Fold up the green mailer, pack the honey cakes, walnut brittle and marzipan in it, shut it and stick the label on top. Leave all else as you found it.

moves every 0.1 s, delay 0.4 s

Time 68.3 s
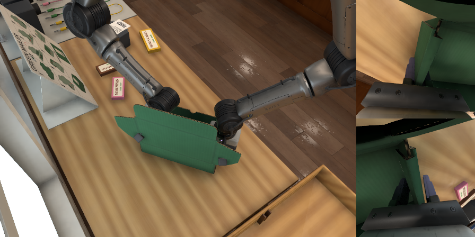C553 R477710395469594511411467531035e437623432 L537708374500600499406500533009e602613379

hold
hold
hold
hold
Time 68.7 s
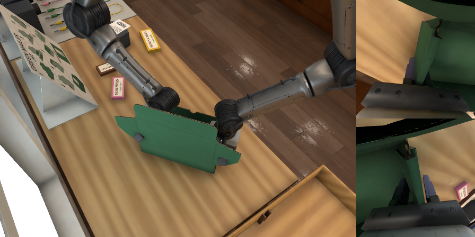C553 R477710395469594511411467531035e437623432 L537708374500600499406500533009e602613379

hold
hold
hold
hold
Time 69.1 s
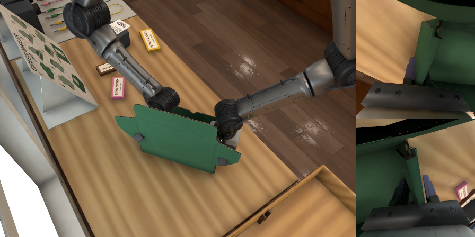C553 R477710395469594511411467531035e437623432 L537708374500600499406500533009e602613379

hold
hold
R496502502
R498494502
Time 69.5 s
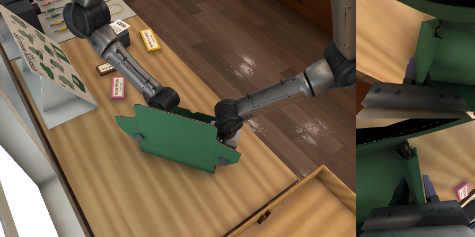C553 R477710395469594511411467531035e437623432 L537708374500600499406500533009e602613379

R497494502
R498498500
R497502500
R497504500
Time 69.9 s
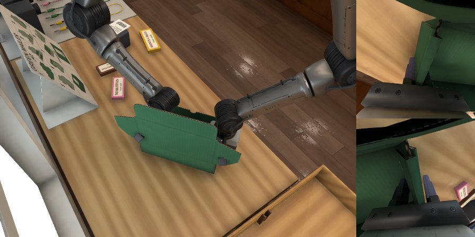C553 R477710395469594511411467531035e437623433 L537708374500600499406500533009e602613379

R497506501
R497507501
R496509501
R496511502
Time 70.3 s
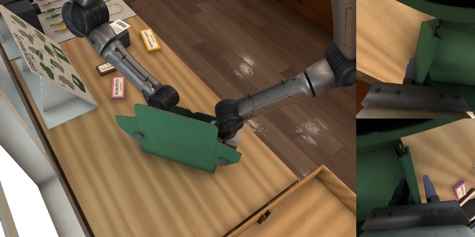C553 R477708395468594511411467531036e436623433 L537708374500600499406500533009e603613379

R495512502
R495513502
hold
hold
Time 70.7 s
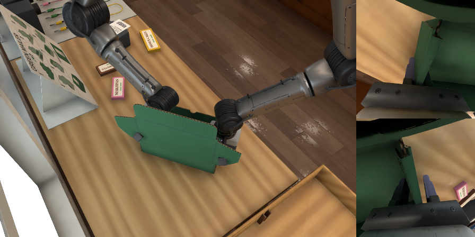C553 R477710395469594511411467531036e437623433 L537708374500600499406501533009e602613379

hold
hold
hold
hold
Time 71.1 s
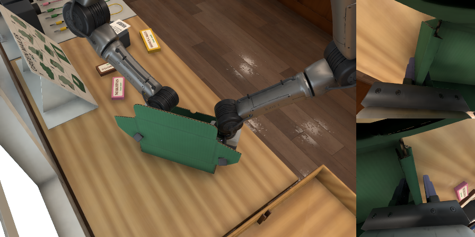C553 R477710395469595511411467531035e437623433 L537708374500600499406500533009e602613379

L501500500500500500526
hold
hold
hold
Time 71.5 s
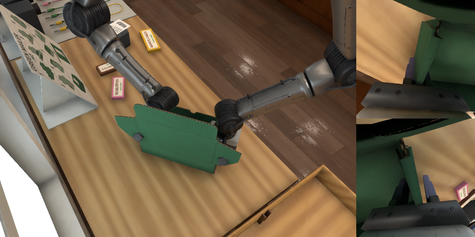C553 R477710395469594511411467531035e437623433 L537708374500600499406500533009e603613379

L501499500
hold
hold
hold
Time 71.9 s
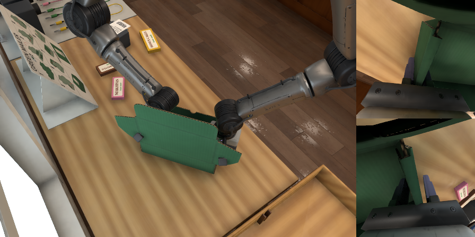C553 R477710395469594511411467531035e437623433 L537708374500600499406500533016e602613379

L501500499499500497500
L502499499497500491500
L503499499495500486500
L503499499495500484500
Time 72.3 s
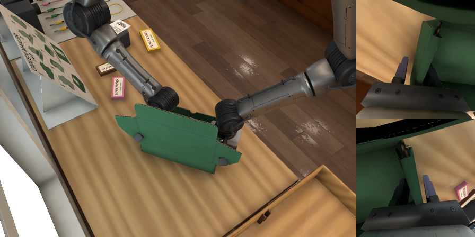C553 R477710395469594511411467531035e437623433 L538708374500600499406500533035e603613379

L504500499495500485500
L503500498495500486500
L504501499496500489500
L503502499
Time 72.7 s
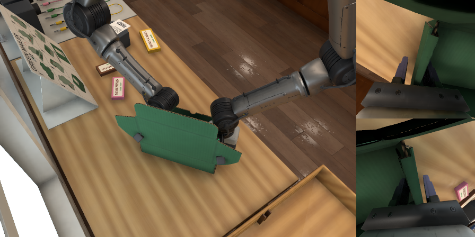C553 R477710395469594511411467531035e437623433 L539708374512599495406513532035e599614381

L504502499
hold
hold
L503502498
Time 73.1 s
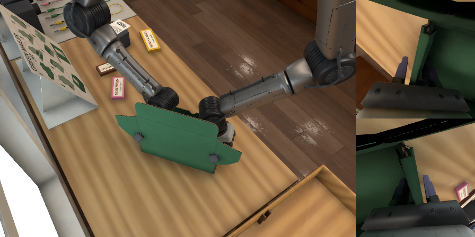C553 R477710395469594511411467531035e437623433 L540708373531594489411533531035e592617384

L503504498
L503507498
L504508498500500499500
L504509498
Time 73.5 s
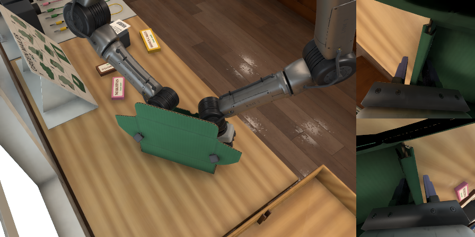C553 R477710395469594511411467531035e437623433 L540708373532594488411534531035e592617384

L505511498
L505511498
L505511498
hold
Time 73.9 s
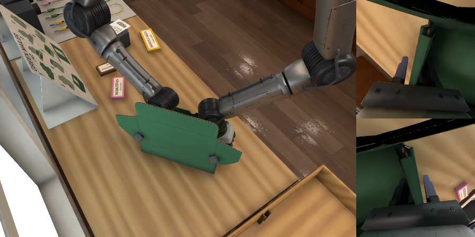C553 R477710395469594511411467531035e437623433 L540709373532594489411534531035e591617384

hold
hold
R498503501 L503503498e500501496
R500497500500500501508 L501497499499500499508e502500497
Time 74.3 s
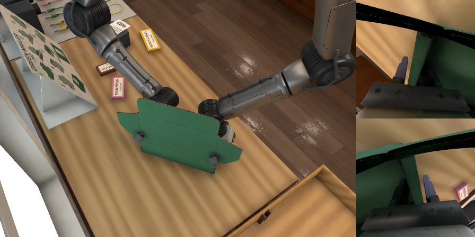C553 R477710395469594511411467531035e437623433 L540710373531594489411533531035e591618384

R501494499500500500500 L500495500500500500500
R502494499500500498511 L499494500500500502511
R502494499499500496500 L498494500501500504500
R503493499497500494500 L497493501502500506500
R502486499496500489500 L497487501504500511500
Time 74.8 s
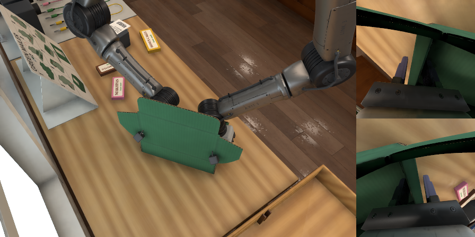C553 R477710395468594511411467531035e437623433 L540710373532594489411534531035e591618383

R502477500495500485533e471490514 L498477501505500515500
R501461501495499483500e464485517 L501461500506501517500
R503452505495495484500e464483520 L506450499506504516500
R509466521497482489500e474486516 L522458496504515510500
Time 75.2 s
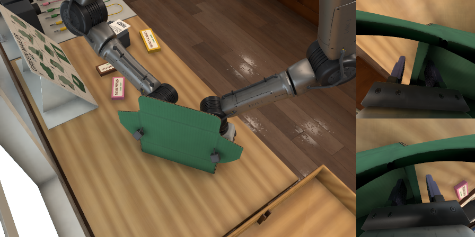C553 R478707395474596509409472531046e434622435 L540707373527596490409528531046e595616383

R515487537499469496500e485492509 L538474494502527504500
R518499544500463499500e493496504 L547483492500533501500
R518501544500462500500e497498502 L548484491500534500500
R518502545500462500500e499499501 L548485492500534500500
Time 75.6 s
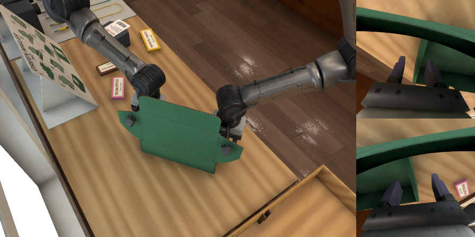C553 R479691395496600501405496530073e420617443 L540691373504600499406504535046e611607379

R517502546501463500500e501501500 L545486493500532500500
R515502549501465500500e502501503 L528492495500520500500
R511501554500470500500e502500509 L509498498
R501501559500482500500e498496520
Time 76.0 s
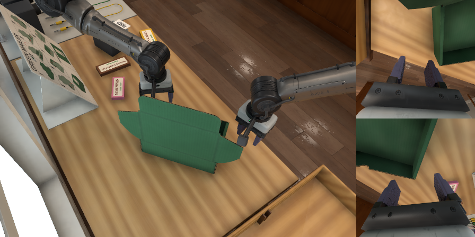C553 R486688413500600499402500479079e416614445 L558681370500600499431500572046e628592361

R494501560e495491530 L500501501500500499500
R488501559501503500500e492487536
R485500559501509500500e491483538
R483500558500512500500e492481538
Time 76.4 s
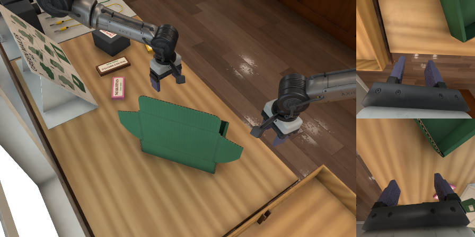C553 R492688434500600500426500433079e416614447 L571677368499600499456500590046e634582350

R483500558500512500500e493480536
R483500558500512500500e495480534
R483500558500512500500e498477539
R483500558500511500500e500477537
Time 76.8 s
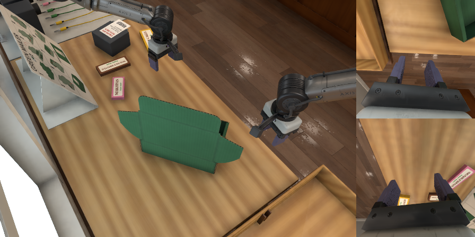C553 R488688460500600500426500433079e413609462 L571677368500600500456500590046e634582350

R483500559500511500500
R483502557500512500500
R485506554500511500500
R489517539500507500500 L500500500
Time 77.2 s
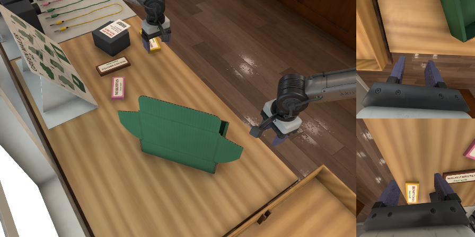C553 R482688482500600500416500446079e411600478 L571677368500600500456500590046e634582350

R494526521501504500500
R498520506e511511496
R500507501500501500500e503506496
R499501500e500501498
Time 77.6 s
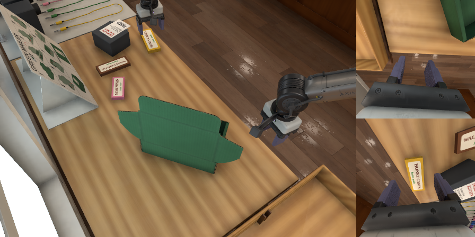C553 R474690510500600500407500463079e413592489 L571677368500600500456500590046e634582350

hold
hold
hold
hold
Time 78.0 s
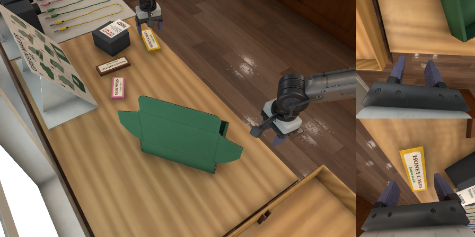C553 R472697516500600500406500467079e418596489 L571677368500600499456501590046e634582350

hold
L499500500
hold
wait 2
R499510505
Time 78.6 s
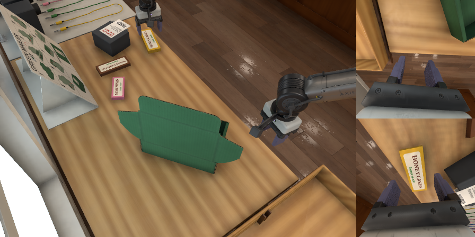C553 R472697516500600500406500467079e418596489 L571677368500600499456501590046e634582350

R497521509
R498530507
R498533502
R500528500
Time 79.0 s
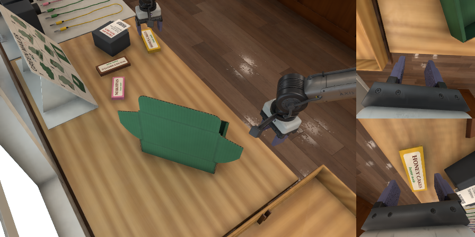C553 R472697516500600500406500467079e418596489 L570677368500600499456501590046e634582350

R501519501501500500472
R500510501
hold
hold
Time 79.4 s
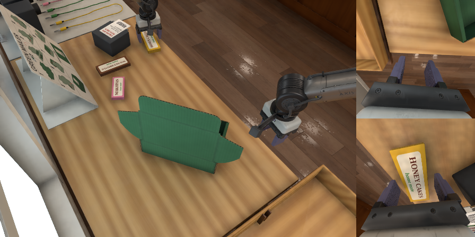C553 R471709519500600499406500467079e426602488 L570677368500600499456501590046e634582350

hold
hold
R500496499
R500475499e478488503
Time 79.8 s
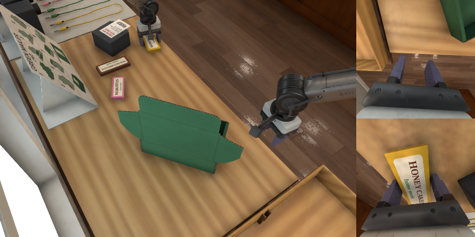C553 R472714519500600500406500467064e431604487 L570677368500600499456501590046e634582350

R500452499500499500493e463476507
R501443492500497500504e460471508
R506448479499496500500e467474504
R511466461499493500500e478488495
